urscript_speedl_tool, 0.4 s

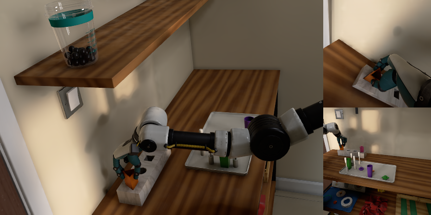R -194 666 851, -2 100 0, -93 -2 36, 25, tips 15 26 124, 24 68 126, 6 66 125, -10 43 56, -22 41 51. Base. Camera 758, -6 46 89, 99 14 0

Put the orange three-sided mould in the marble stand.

speedl(in_tool([0.002, -0.001, 0.015, 0.00, 0.00, 0.00]), a=5)
rq_move(225)
set_thumb([-0.003, -0.026, 0.007])
set_index([0.003, 0.012, 0.003])
set_middle([0.000, 0.013, 0.005])
set_ring([0.000, 0.000, 0.000])
set_little([0.000, 0.000, 0.000])
set_base([0.000, 0.000, 0.000])
